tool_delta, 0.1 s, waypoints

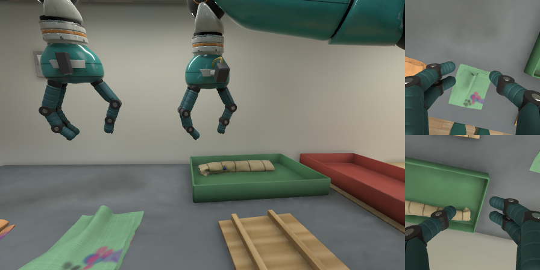R 12 50 366, 1 98 19, -94 7 -32, 46, tips 0 -32 146, 12 31 147, -12 32 147. L -225 44 331, 1 98 19, 95 -7 31, 47, tips 0 32 146, 12 -32 147, -12 -32 147. Base. Head 0 10. Camera 223, 0 17 98, 100 0 0

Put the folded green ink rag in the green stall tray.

R515530502499503523501t500499500i500501500m500501500 L491457498501497523501t500501500i500499500m500499500 B500500500 E500500
